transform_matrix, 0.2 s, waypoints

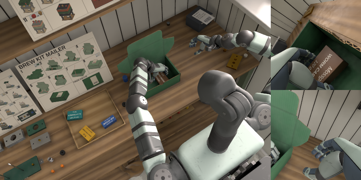R 518 -291 1029, 23 47 -85, 97 -20 15, 35, tips 12 16 104, 18 63 106, 4 63 105, -10 63 102. L 574 -115 871, 2 0 -100, 7 100 0, 67, tips 13 0 105, 18 -79 105, 4 -79 105, -11 -80 103. Base. Camera -81 284 2030, 49 -18 -85, -53 -84 -13
right matrix: 0.099 0.968 0.232 0.518 0.860 -0.201 0.469 -0.291 0.500 0.153 -0.852 1.029; gripper: 0.035; thumb: 0.012 0.016 0.104; index: 0.018 0.063 0.106; middle: 0.004 0.063 0.105; ring: -0.010 0.063 0.102
left matrix: -0.998 0.065 0.015 0.574 0.065 0.998 0.004 -0.115 -0.015 0.005 -1.000 0.871; gripper: 0.067; thumb: 0.013 0.000 0.105; index: 0.018 -0.079 0.105; middle: 0.004 -0.079 0.105; ring: -0.011 -0.080 0.103
base: 0.000 0.000 0.000

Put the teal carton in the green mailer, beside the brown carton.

right matrix: 0.095 0.969 0.228 0.518 0.861 -0.195 0.470 -0.291 0.500 0.151 -0.853 1.030; index: 0.018 0.063 0.105; ring: -0.010 0.062 0.102
left matrix: -0.998 0.066 0.015 0.573 0.066 0.998 0.004 -0.108 -0.015 0.005 -1.000 0.948; thumb: 0.013 0.001 0.105; middle: 0.004 -0.080 0.105; ring: -0.011 -0.081 0.103
